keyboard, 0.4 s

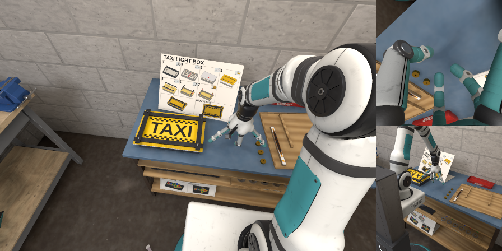R 212 680 443, 0 100 0, 11 0 99, 38, tips 0 -27 147, 112 -36 129, 16 22 146, -16 21 146, -113 -36 129. Base. Head 8 53. Camera 796, 0 80 60, 100 0 0

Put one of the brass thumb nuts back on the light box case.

> d73 f4 s33 e38
